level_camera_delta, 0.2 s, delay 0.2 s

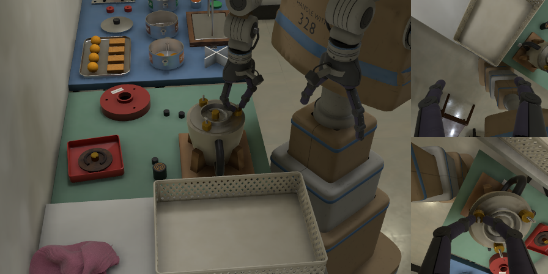R 83 917 1202, 0 100 0, -84 0 -54, 12, tips 0 -15 146, 0 13 145. L 257 722 911, 0 100 0, -63 0 78, 126, tips 0 75 146, 0 -74 147. Base. Camera 1103, 0 65 76, 100 0 0

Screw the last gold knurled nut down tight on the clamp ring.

R501505501500610499488t500512495i500482493 L500500500 B500500500
